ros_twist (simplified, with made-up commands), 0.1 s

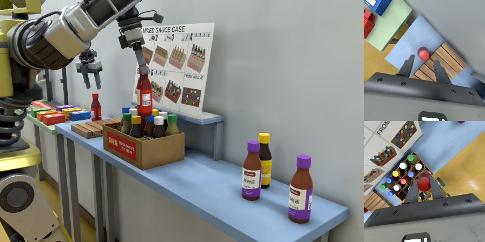R 335 -160 309, 23 -14 -96, -50 -87 0, 28. L 448 470 186, 23 13 -97, 49 -87 0, 50. Base. Camera -213 -1031 390, 61 76 -23, 78 -62 0

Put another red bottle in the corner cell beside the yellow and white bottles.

right_twist: {linear: {x: -0.003, y: 0.001, z: -0.139}, angular: {x: 0.00, y: 0.00, z: 0.00}}
right_gripper: {position: 0.018}
left_twist: {linear: {x: 0.000, y: 0.000, z: 0.000}, angular: {x: 0.00, y: 0.00, z: 0.00}}
left_gripper: {position: 0.050}
cmd_vel: {linear: {x: 0.000, y: 0.000}, angular: {z: 0.00}}
